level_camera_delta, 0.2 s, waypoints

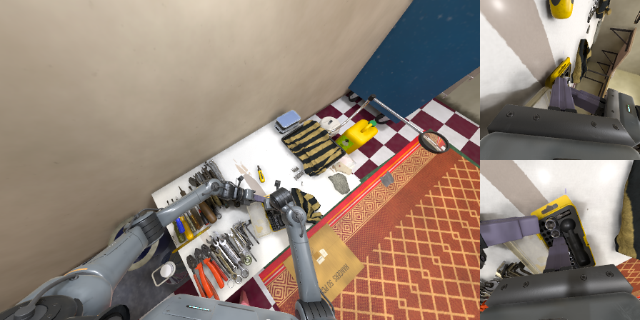R 159 834 112, 0 100 -3, 100 0 5, 0. L 116 846 155, 87 48 -10, 47 -88 -5, 0. Base. Camera 881, 0 91 41, 100 0 0

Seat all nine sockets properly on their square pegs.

R496494510499500500500 L498508497501500502501
